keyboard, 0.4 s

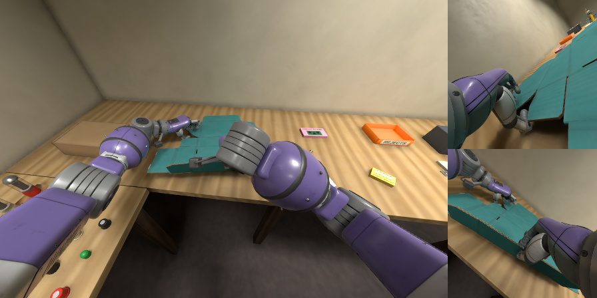R 8 361 284, 0 100 7, -7 -7 100, 0, tips 14 40 124, 23 53 125, 5 53 125, -10 42 56. L -138 454 538, 43 85 32, -67 53 -51, 26, tips 16 -18 106, 16 -75 108, 6 -44 74, -10 -40 66. Base. Head 0 46. Camera 475, 0 72 69, 100 0 0

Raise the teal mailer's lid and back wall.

R> d1 f9 s2 i1 middle 0 -1 -1 L> d22 f1 w16 x1 thumb 1 0 0
